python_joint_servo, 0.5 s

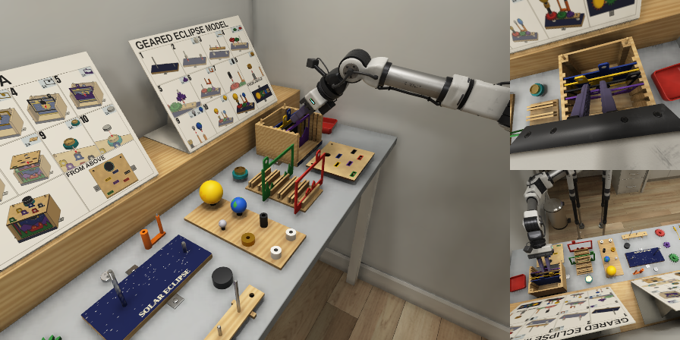R joints 73 74 -81 92 -111 57 8, 875 -231 874, 67 11 -74, 16 -99 0, 19. Torso joints 605. Base. Camera 348 462 1260, 60 -58 -55, -71 -70 -4
arm.servo_j([1.277, 1.289, -1.414, 1.603, -1.946, 0.990, 0.145])
arm.gripper.move(0.019)
torso.move(0.605)
base.move(0.000, 0.000, 0.000)

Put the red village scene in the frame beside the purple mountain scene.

arm.servo_j([1.278, 1.294, -1.410, 1.606, -1.941, 0.996, 0.146])
arm.gripper.move(0.036)
